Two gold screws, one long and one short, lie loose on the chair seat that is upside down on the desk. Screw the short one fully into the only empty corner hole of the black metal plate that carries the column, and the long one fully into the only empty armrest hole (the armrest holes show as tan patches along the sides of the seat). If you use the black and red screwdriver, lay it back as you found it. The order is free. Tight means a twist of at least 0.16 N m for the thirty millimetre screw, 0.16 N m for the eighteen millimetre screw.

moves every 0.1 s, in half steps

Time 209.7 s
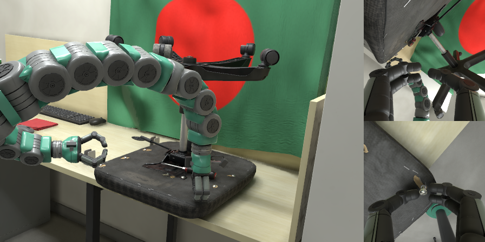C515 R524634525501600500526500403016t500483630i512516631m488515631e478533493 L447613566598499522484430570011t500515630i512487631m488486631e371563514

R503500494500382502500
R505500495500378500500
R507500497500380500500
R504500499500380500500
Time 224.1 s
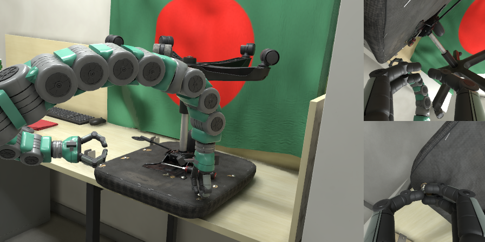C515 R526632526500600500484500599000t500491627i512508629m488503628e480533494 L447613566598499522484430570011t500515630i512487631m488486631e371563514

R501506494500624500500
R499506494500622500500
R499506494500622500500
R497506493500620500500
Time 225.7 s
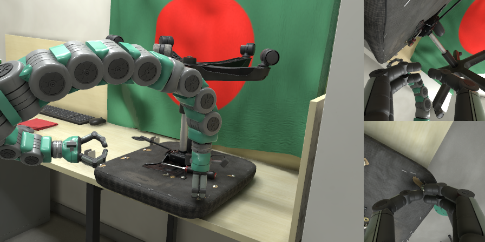C515 R524632526500600501487501401000t500490628i512507629m488505630e478532493 L447613566598499522484430570011t500515630i512487631m488486631e371563514

R500508502500564500500t500501500i500500501
Rt500499500i500501500m500501500
Rt500498500i500502500m500502500 L500500500
Rt500497500i500503500m500503500
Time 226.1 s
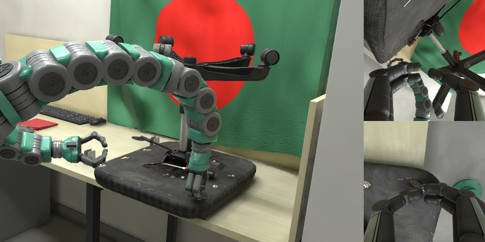C515 R524633526501600500459501409000t500489627i512507628m488506630e478532493 L447613566598499522484430570011t500515630i512487631m488486631e371563514

Rt500497501i500504501m500503500
Rt500495501i500505501m500504500
Ri500505501
R500502498500472502500t500496501
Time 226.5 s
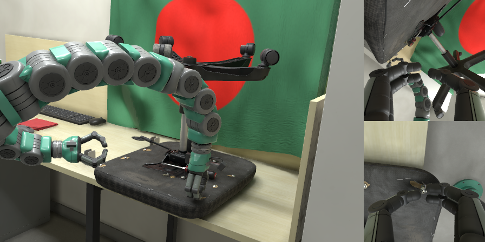C515 R524633526501600500460501409010t500485627i512512629m488510630e478533493 L447613566598499522484430570011t500515630i512487631m488486631e371563514

R501500496500428500500t500499501i500501500
R501500494500394500500t500501501i500500501m500503501
R501500494500380500500i500500501
R501500494500378500500t500501501i500501501m500503501
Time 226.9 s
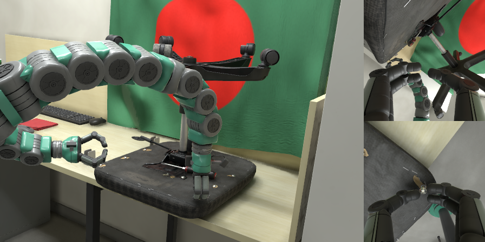C515 R524633525500600500522500402012t500484628i512514630m488513630e479532493 L447613566598499522484430570011t500515630i512487631m488486631e371563514

R503500494500378500500
R503500494500378500500
R505502497500378500500
R506500499500380500500
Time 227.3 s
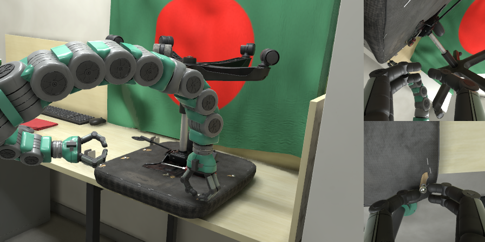C515 R524633524500600500588500453013t500484629i512514630m488514631e479532492 L447613566598499522484430570011t500515630i512487631m488486631e371563514

R506500499500380500500
R506500501500380498500
R506500503500378498500
R506500503500378500500
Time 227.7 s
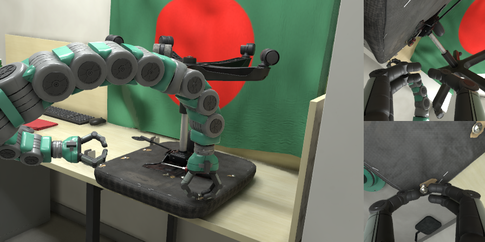C515 R526633524500600500593499536013t500484629i512514630m488514631e480532493 L447613566598499522484430570011t500515630i512487631m488486631e371563514

R506500503500378500500
R503498505500380500500
R503498507500380500500
R501498506500378500500
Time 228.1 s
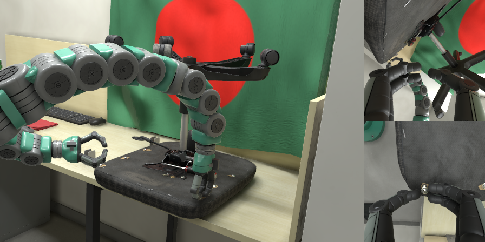C515 R526633525500600500535500594013t500484629i512514630m488514631e481533493 L447613566598499522484430570011t500515630i512487631m488486631e371563514

R501500506500376498500
R499500506500376498500
R497500506500374500500
R497498506500372500500
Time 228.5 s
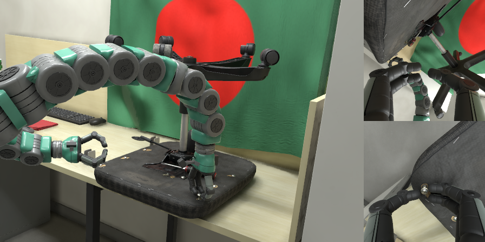C515 R526633526500600500450500586013t500484629i512514630m488514631e480533494 L447613566598499522484430570011t500515630i512487631m488486631e371563514

R495498505500372500500
R495500503500372500500t500501500i500499500m500499500
R494500501500374500500t500505500i500496500m500495500
R494500499500378500500
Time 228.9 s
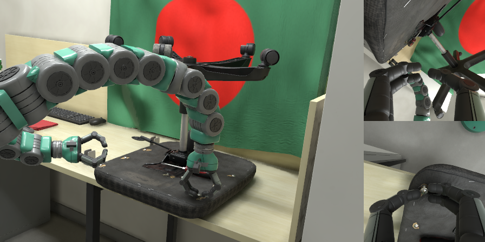C515 R525633527500600500401500514010t500486629i512513630m488513631e480533494 L447613566598499522484430570011t500515630i512487631m488486631e371563514

R496500499500408500500t500499500i500496500m500495500
Ri500500501m500495500
R500502502500520500500t500499500i500501500m500495500
R502500500500576500500t500503499i500498499m500499499
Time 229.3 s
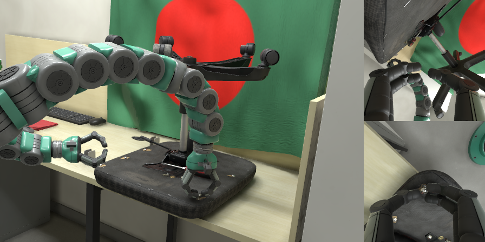C515 R525633527500600500402500481007t500485630i512512631m488507631e480532494 L447613566598499522484430570011t500515630i512487631m488486631e371563514

R504500501500610500500t500506497i500495498m500498498
R506500499500622500500t500508496i500493497m500497497
R506500499500626500500t500508496i500493497m500496497
R507502497500628500500t500507496i500493496m500496497
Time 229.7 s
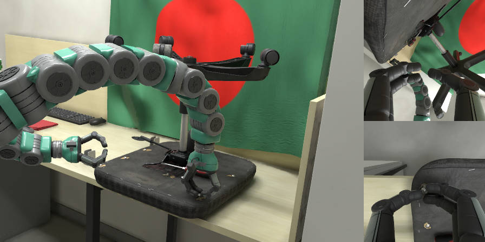C515 R526633527500600500413500549002t500489628i512510630m488504628e480533494 L447613566598499522484430570011t500515630i512487631m488486631e371563514

R505504497500628500500t500504498i500494497m500499499
R503504494500628500500t500500501i500497500m500502502
R503504494500626500500i500499501m500503502
R501506494500624500500
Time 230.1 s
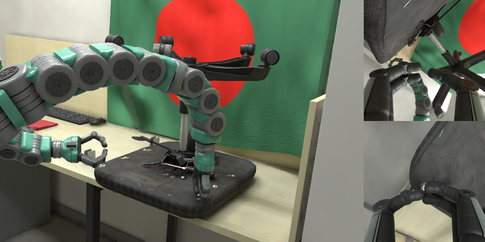C515 R526633526500600500495500600000t500490627i512508628m488504628e480533494 L447613566598499522484430570011t500515630i512487631m488486631e371563514

R502506492500622500500t500499501i500501501m500503501
R500506492500622500500
R497506493500622500500t500501500i500499501m500499500
R497506493500622500500
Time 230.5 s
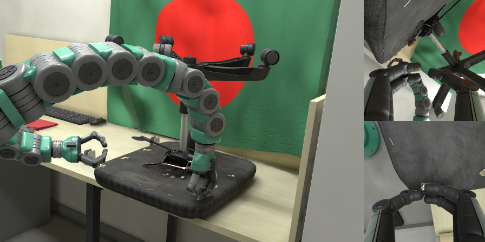C515 R526633525500600500572500569000t500490627i512508628m488506629e480533493 L447613566598499522484430570011t500515630i512487631m488486631e371563514

R497506495500622500500
R495506495500622500500
R494506497500622500500
R494506497500622502500
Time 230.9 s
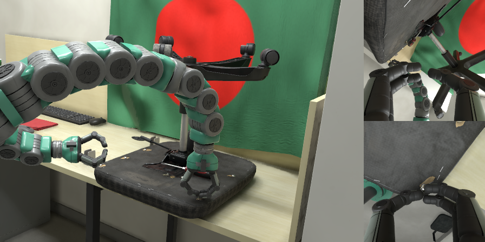C515 R525633524501600500600499490000t500490627i512508629m488504629e479532492 L447613566598499522484430570011t500515630i512487631m488486631e371563514

R494506499500620502500
R494508501500622500500
R496508501500622500500
R496506501500622502500
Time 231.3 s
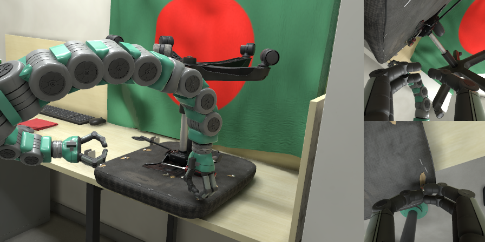C515 R524633525501600501558500419000t500490627i512507629m488504629e478532492 L447613566598499522484430570011t500515630i512487631m488486631e371563514

R497506504500622502500
R499508504500622500500
R499508504500620500500
R500508502500586502500t500501500
